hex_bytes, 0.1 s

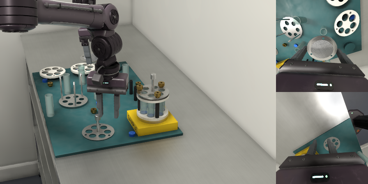R -85 617 1115, 0 100 -1, -99 0 15, 36. L -170 613 1560, 12 99 -2, 20 0 98, 103. Base. Camera 748, 0 44 90, 100 0 0

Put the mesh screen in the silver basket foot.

800800800800800800AD383F6D37FD80080080024F800800800
